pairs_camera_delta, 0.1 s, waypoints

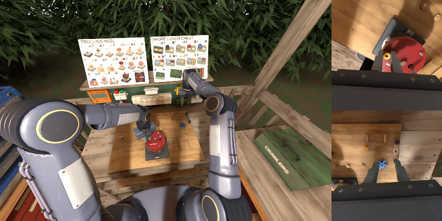R 145 -56 824, 0 71 70, 98 -16 15, 38. L -111 171 657, 0 71 70, 82 -40 41, 16. Base. Camera 723, 0 -71 -70

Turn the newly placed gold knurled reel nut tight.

R: position x=+0 y=+0 z=+0 rotation rx=+0.2 ry=-0.4 rz=+0.1 | L: position x=+0 y=+0 z=+0 rotation rx=+0.0 ry=+28.9 rz=+28.5 grip=-16 | base forward=+0 left=+0 turn_left=+0.0
